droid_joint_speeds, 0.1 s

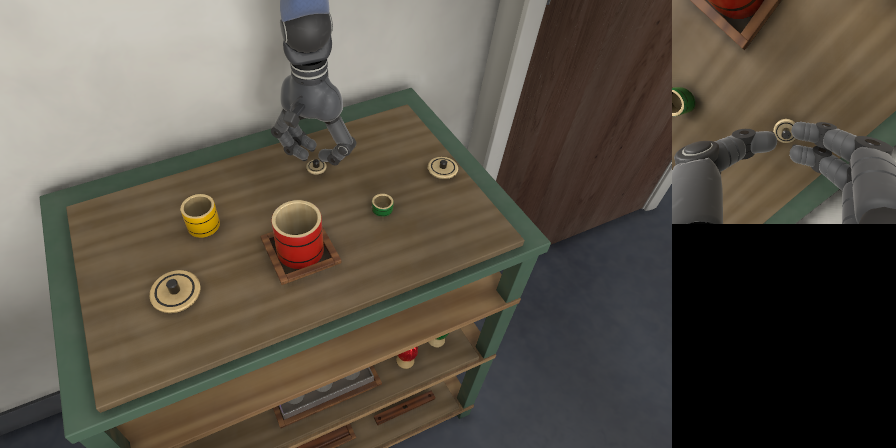R joints 85 51 -100 77 -76 0 135, 843 -500 58, 0 0 -100, 95 -32 0, 15, tips 0 -20 159, 15 18 160, -15 18 160. Torso joints 781. Base. Camera 667 235 746, 12 -64 -76, -99 -16 -2

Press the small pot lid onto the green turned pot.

[0.10, -0.03, -0.17, 0.00, 0.08, 0.08, 0.04, 0.90, 0.000, 0.000, 0.000, 0.000, 0.000, 0.000, 0.000, 0.000, 0.000, -0.020, 0.000, 0.000, 0.00]
